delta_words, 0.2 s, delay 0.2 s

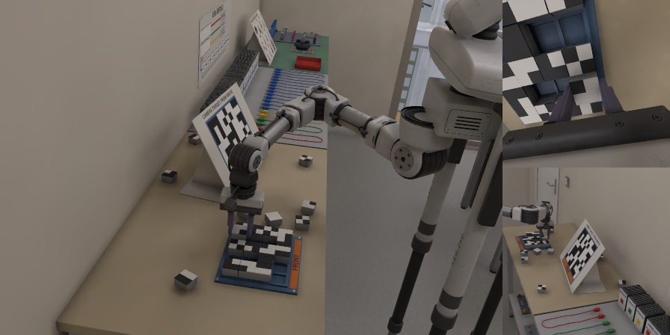R 26 763 1070, 0 100 0, -99 0 14, 40. Base. Camera 818, 3 47 88, 100 -7 0

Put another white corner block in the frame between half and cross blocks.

R down 10 close 10
